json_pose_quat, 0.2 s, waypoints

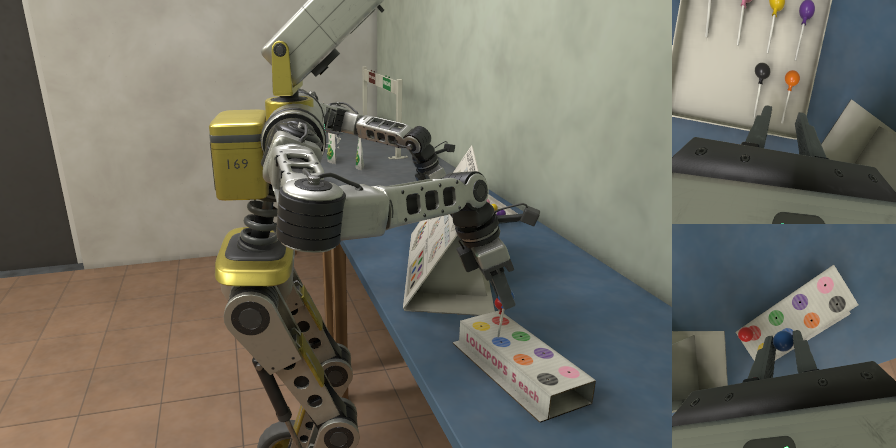R 409 -366 140, 39 -1 -92, -1 -100 1, 25. L 460 327 73, 41 7 -91, 18 -98 0, 34. Base. Camera 98 -1196 610, 3 93 -36, 100 -4 -2
{"right": {"position": [0.409, -0.366, 0.140], "rotation": [0.004, 0.980, -0.003, 0.199], "gripper": 0.025}, "left": {"position": [0.460, 0.327, 0.073], "rotation": [0.019, -0.973, -0.086, -0.214], "gripper": 0.034}, "base": [0.000, 0.000, 0.000]}

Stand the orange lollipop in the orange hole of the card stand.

{"right": {"position": [0.408, -0.366, 0.142], "rotation": [0.016, 0.973, -0.001, 0.230], "gripper": 0.021}}
